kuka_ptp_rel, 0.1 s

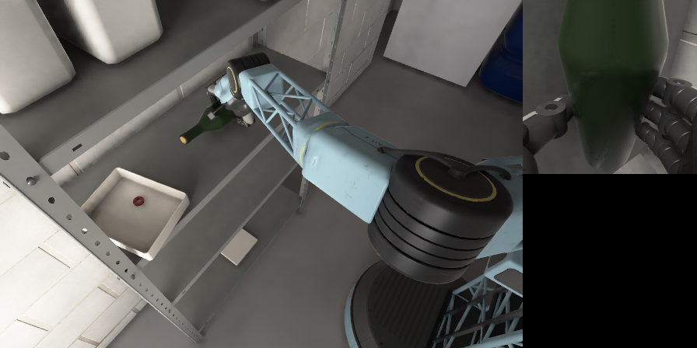R joints -59 76 -76 91 76 39 -20, 908 136 66, 53 -29 -80, 82 -7 57, 68, tips 0 -47 176, 30 42 178, 0 44 178, -30 43 178. Torso joints 661. Camera 400 650 701, 36 -47 -81, -79 -61 0

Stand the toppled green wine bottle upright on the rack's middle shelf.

PTP_REL {A1 0.21, A2 -1.99, A3 0.80, A4 1.88, A5 4.83, A6 -0.31, A7 -3.36}
GRIP(53.2)
